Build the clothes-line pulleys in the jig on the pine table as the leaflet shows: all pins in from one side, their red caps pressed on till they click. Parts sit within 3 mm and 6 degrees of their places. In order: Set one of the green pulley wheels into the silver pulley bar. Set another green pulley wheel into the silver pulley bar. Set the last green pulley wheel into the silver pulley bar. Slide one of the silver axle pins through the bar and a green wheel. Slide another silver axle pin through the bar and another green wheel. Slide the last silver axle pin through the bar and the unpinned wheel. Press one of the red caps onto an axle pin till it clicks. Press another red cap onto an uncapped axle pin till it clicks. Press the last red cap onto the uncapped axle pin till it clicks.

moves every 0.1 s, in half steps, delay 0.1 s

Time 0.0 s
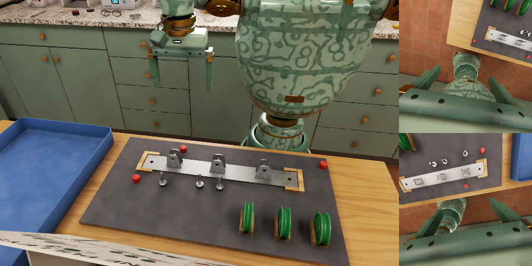C539 R488581396500600499401500514110e442526452 L586555393500600499401500515110e658500396

hold
B501496500
B504486498
B508473497
B512461496
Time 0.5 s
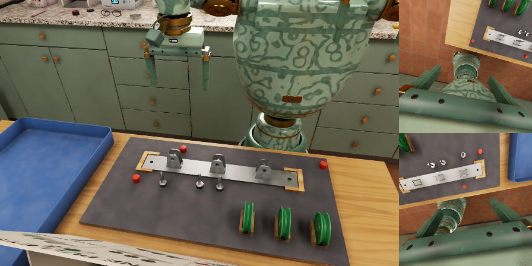C539 R485581396499600499401499514110e439526451 L582555392499600499401499515110e655500395

L492500499 B514452495
B516446494
R500498502 B517444494
B516446494
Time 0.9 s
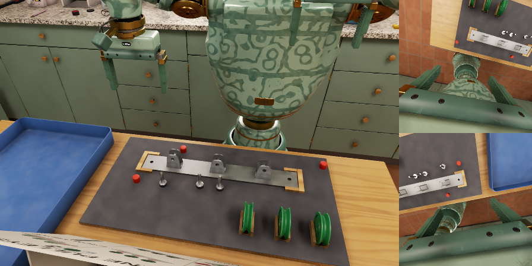C539 R460581394500600499401500516110e418526451 L557555389500600499401500517110e633500391

B514451495
R504498502 B512460496
L506498503 B509471497
B504485498
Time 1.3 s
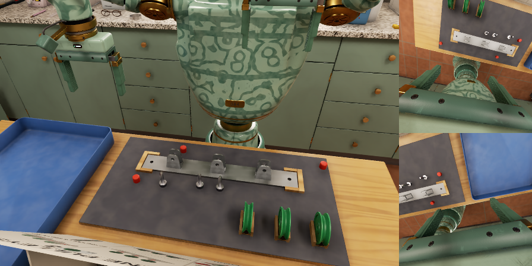C539 R438581393500600499402500517110e395526450 L535555386500600499402500518110e609500387

hold
hold
hold
hold
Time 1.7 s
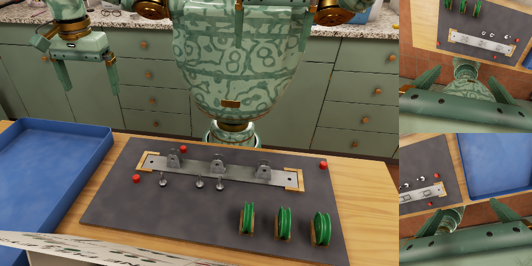C539 R436581394500600499402500518110e391526450 L534555387500600499402500518110e605500387

hold
hold
hold
R500492502 L500492502e501484510
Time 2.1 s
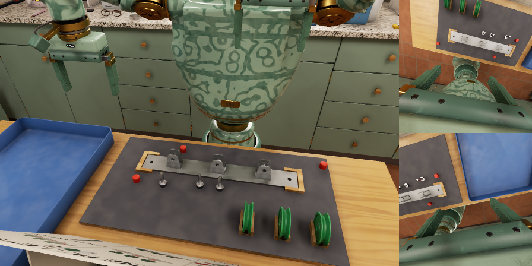C539 R436581394500600499402500518110e391526450 L533555386500600499402500518110e605500387

R500478502e496502500 L500478502e500460522
R502466504e496500498 L502466504498500500500e499446528
R502466502e498492498 L502464502e500448524
R502474500e498496496 L500474498e498460518
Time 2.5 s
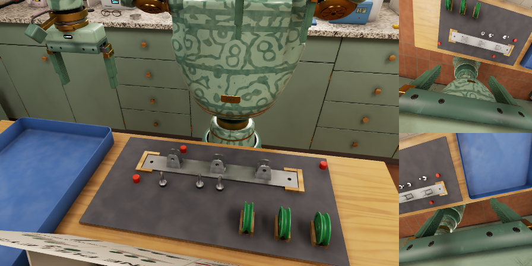C539 R436576394500600499402500518110e391525450 L533549387500600499402500518110e605493391

Re498508496 Le497480510
R500500498 L500500498502500500500
hold
R500498500
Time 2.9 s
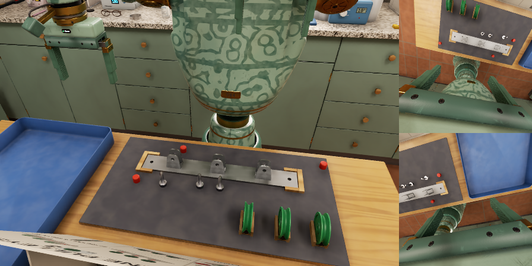C539 R436574393500600499402500518110e391526449 L533547386500600500402500518110e605488393

hold
L498502498
L494518481498500500500
L492534463496500500500
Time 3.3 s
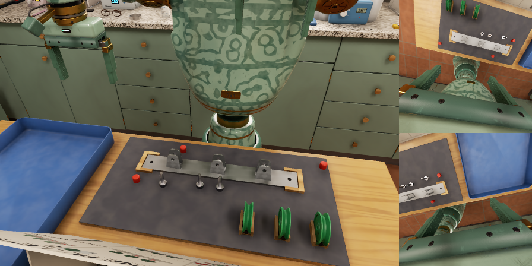C539 R436574394499600499402500518110e391526449 L533548386500600499402500518110e605488393

L489550445494500501500
L486562434494500501460
L485566432494500501460
L483568432494500501462
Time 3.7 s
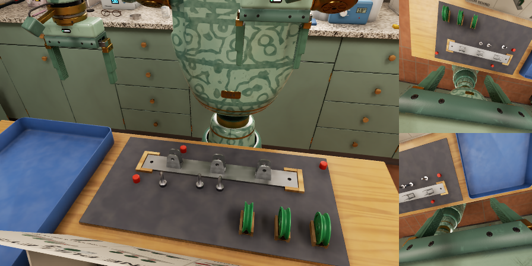C539 R436574393499600499402500518110e391526449 L530560373500600496402501518077e601495386

L485568432494500501500
L485570432494500501500
L484570434494500503500
L486572436492502503500
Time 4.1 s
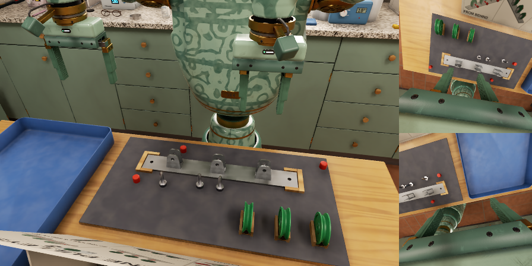C539 R436574393499600499402500518110e391526449 L527575358499600493402501518054e596506378

L486574438492502501500
L486576442492500501500
L487578446492500503500
L489578451492500503500
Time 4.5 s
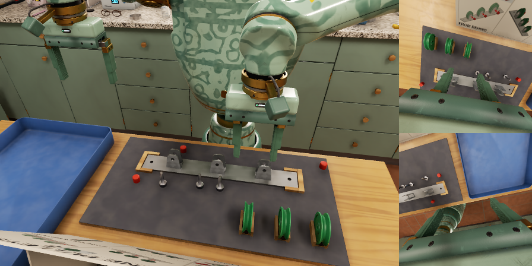C539 R436574393499600499402500518110e391526449 L524592344499599488402501518054e591518372

L492568463492500501500
L494552475494500501500
L497526490
L500508498
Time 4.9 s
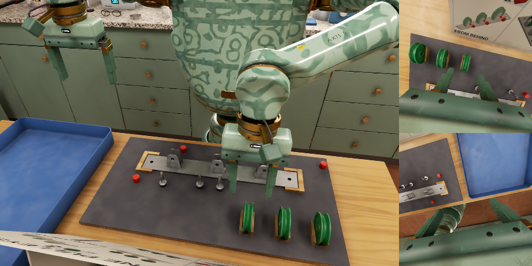C539 R436574393499600499402500518110e391526449 L522606337498599484402501518054e588529369

hold
hold
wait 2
L500496502
L498496502
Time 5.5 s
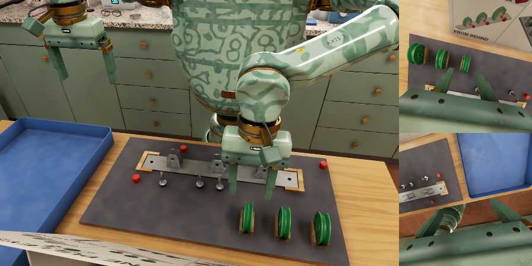C539 R436574393499600499402500518110e391526449 L522606337498599484402501518054e588530369

hold
hold
L502502500500500500480
L502514496
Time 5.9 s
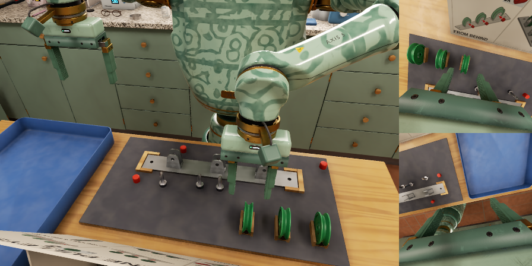C539 R436574393499600499402500518110e391526449 L522606337498599484402501518054e587529369

L503526494
L501536492
L501540492
L501530494
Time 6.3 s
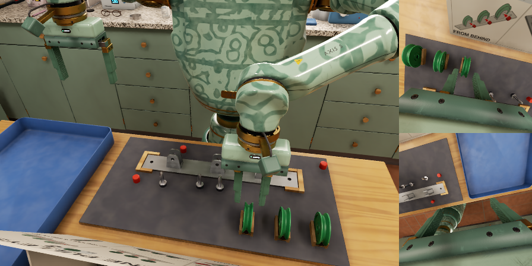C539 R436574393499600499402500518110e391526449 L522611336498599484402501518034e587533369

L500518498
hold
hold
hold
